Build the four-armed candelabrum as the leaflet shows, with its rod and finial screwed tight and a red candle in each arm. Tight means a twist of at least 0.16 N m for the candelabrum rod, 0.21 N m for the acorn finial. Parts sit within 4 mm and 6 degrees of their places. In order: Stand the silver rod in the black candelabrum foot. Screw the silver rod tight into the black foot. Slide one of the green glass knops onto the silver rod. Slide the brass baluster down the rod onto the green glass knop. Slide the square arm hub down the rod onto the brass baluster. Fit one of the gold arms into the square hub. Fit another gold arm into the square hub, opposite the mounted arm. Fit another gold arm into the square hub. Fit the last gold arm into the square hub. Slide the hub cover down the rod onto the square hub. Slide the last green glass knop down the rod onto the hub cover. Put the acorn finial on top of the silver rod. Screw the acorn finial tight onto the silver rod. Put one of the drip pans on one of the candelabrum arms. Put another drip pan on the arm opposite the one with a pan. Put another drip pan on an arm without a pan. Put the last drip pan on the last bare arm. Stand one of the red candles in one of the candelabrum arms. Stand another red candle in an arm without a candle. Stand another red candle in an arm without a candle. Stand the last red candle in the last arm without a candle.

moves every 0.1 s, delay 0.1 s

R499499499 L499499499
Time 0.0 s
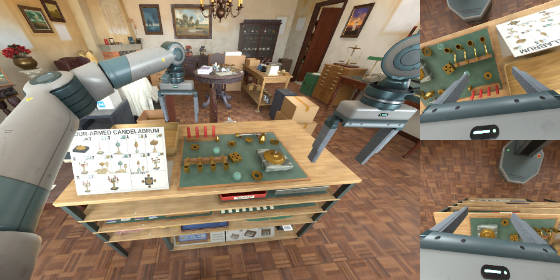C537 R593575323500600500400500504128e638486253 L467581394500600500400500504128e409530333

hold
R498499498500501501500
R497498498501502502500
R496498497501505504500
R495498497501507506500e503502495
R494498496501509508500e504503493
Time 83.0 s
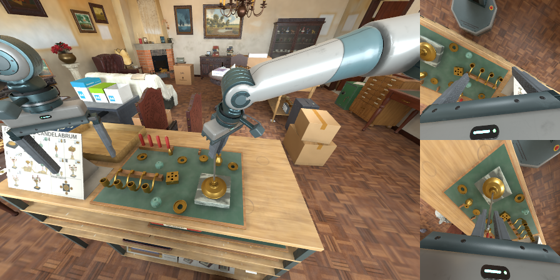C537 R504588344483596523429504430021e597502314 L408576322500600500411500454128e344535274

R502501497493452486500
R502501497494452486500
R502501498494451485500e473513516
R502501498495458487500
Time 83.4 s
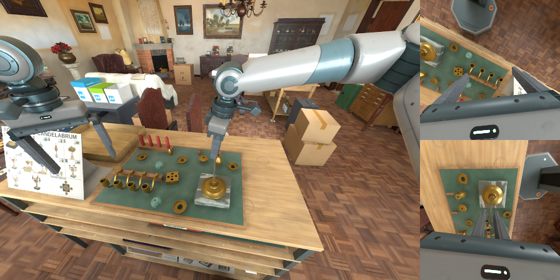C537 R504589344490599506477504403021e593508319 L408577322500600500411500454128e344535274

R502501499497473492500
hold
hold
hold
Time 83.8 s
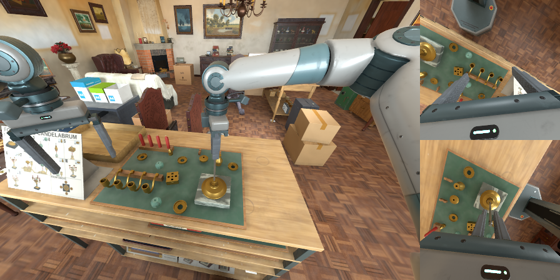C537 R505589344500600499514500401021e587511322 L408577322500600500411500454128e344535274

hold
hold
hold
R500499498
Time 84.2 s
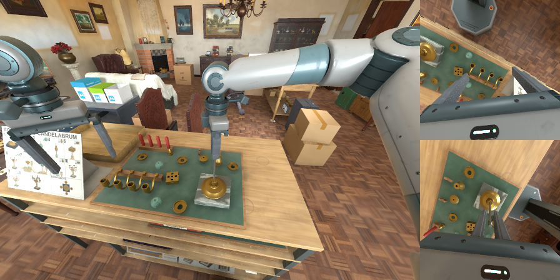C537 R505589344500600500515500401021e586511323 L408576322500600500411500454128e344535274

hold
hold
hold
hold
R502499499500500500479
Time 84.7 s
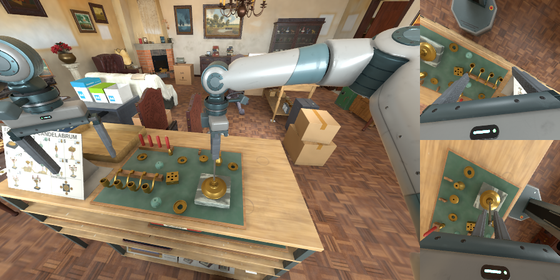C537 R504589344500600500515500401021e586511323 L408577322500600500411500454128e344535274

hold
hold
hold
R502499499500503500500
R502499499500520500500
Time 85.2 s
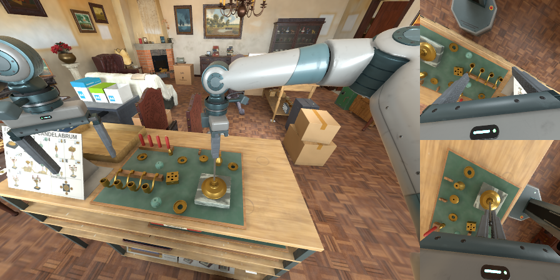C537 R505589344500600500515500401008e587511322 L408577322500600500411500454128e344535274

R502499499500541500500e494487495
R501499499500557500500
R501499498500563499500e490478491
R501499498500565499500
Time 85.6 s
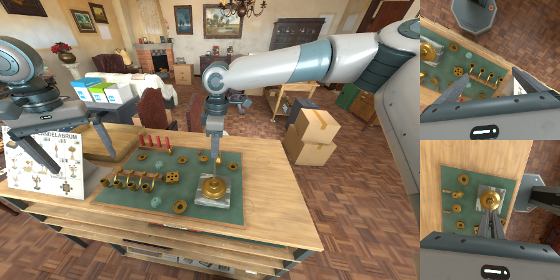C537 R505589344500600500488500401008e586507321 L409577322500600500411500454128e344535274

R501499499500566500500e489478490
R501499499501566500500
R501499499501566500500e488477488
R501499499501566500500
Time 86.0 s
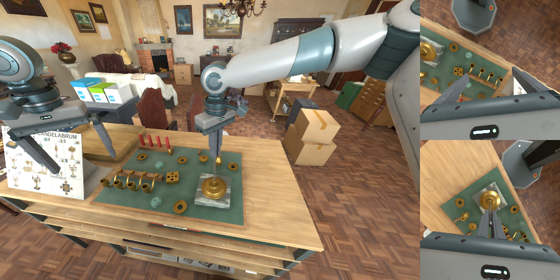C537 R505589344500600500419500442008e583500317 L408577322500600500411500454128e344535274

R501499499500566500500e484475486
R501499499501566500500
R501499498501565500500
R501499499501565499500e478476484
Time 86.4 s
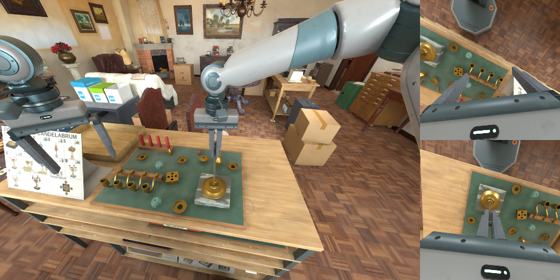C537 R505589344500600500401500513008e578492313 L408576322500600500411500454128e344535274

R501499499500565500500
R502499499500565500500e475476483
R502499499500562500500
R502499499500545499500e484488491
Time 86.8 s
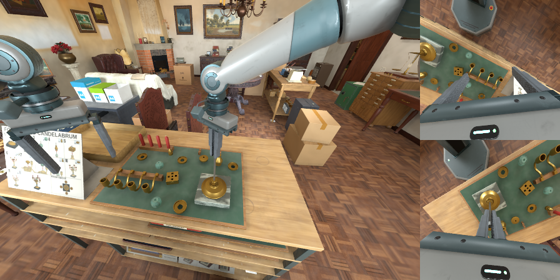C537 R505589344500600500436500577008e572484307 L408576322500600500411500454128e344535274

R502499499500526499500
hold
R502499499500503500500
hold
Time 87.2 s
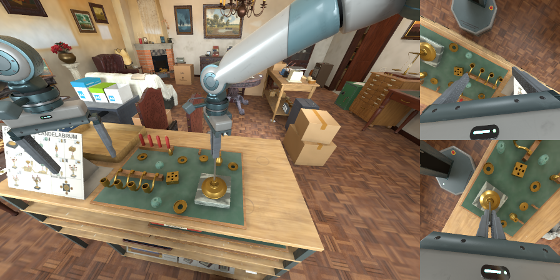C537 R505589344500600500471500596008e569480305 L409576322500600500411500454128e344535275

hold
R502499499500500500538
hold
hold
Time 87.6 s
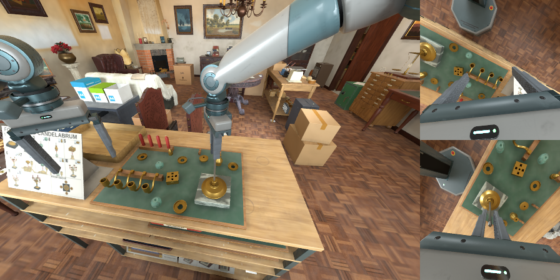C537 R505589344500600500471500596035e569480305 L409576322500600500411500454128e344535274

hold
R501500499502496496500e494503504
R501502499507489489500e480501503
R501504499511482482500
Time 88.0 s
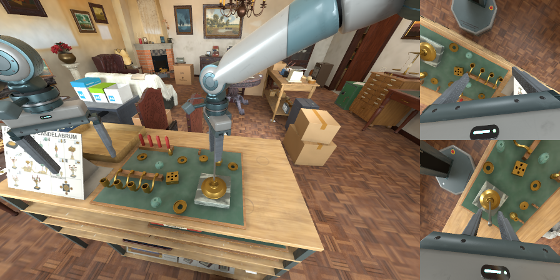C537 R505589344502600501470500595046e568480305 L408576322500600500411500454128e344535274

R501504499514478477500
R501505500516476476500
R502508500516474476500e442494486
R502514500515473478500e456505498
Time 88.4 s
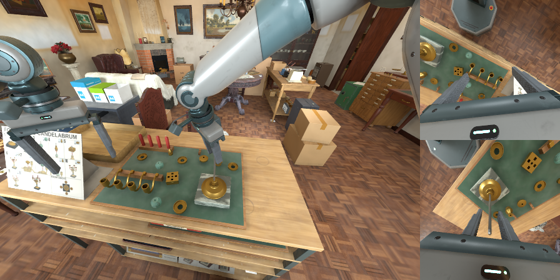C537 R505592344524595520446496584046e554477302 L408577322500600500411500454128e344535274

R502521500512472481500e472517511
R502529501510472486500e486526523
R501537501508472491500e494530527
R500545500506471495500e506539536
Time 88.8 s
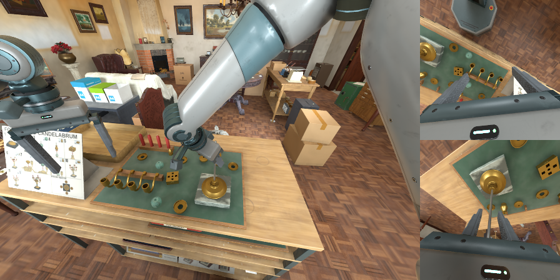C537 R506599345533584542422500563046e543480303 L409576322500600500411500454128e344535275

R499554499503469498500e519553546
R499557499501471499500e527561549
R499554499500476500500e529565546
R500545499500484501500e526563538
